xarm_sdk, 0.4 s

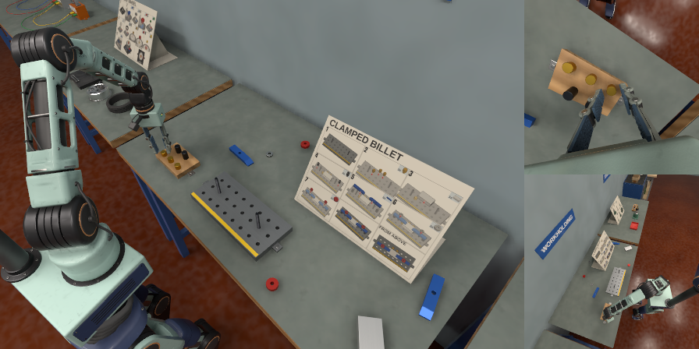R 476 278 59, 1 0 -100, -52 85 -1, 38. Base. Camera -47 -609 869, 54 43 -73, 56 -82 -7
arm.set_servo_cartesian([476.4, 278.3, 58.6, -179.6, 0.3, -148.4])
arm.set_gripper_position(234)
base.move(0.0, 0.0, 0.0)

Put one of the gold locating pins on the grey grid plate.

arm.set_servo_cartesian([476.5, 278.4, 48.3, -179.6, 0.4, -148.5])
